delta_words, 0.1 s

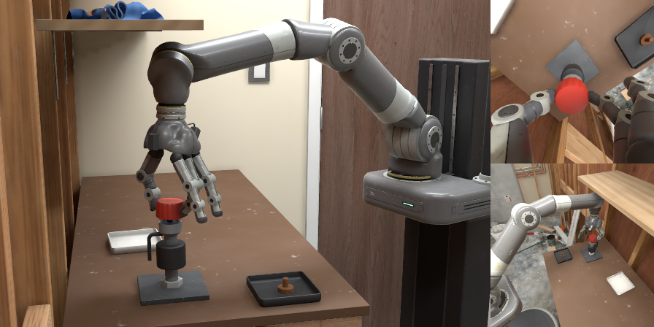R -155 357 1289, -3 100 -2, 86 2 -51, 50, tips 0 -39 175, 30 95 176, 0 35 177, -30 98 175. Base. Camera 547, 0 21 98, 100 0 0

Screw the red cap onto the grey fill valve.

R down 8 tipaway 1 tipright 1 close 15t500520495i500500500m500470491r500500500 B500500500
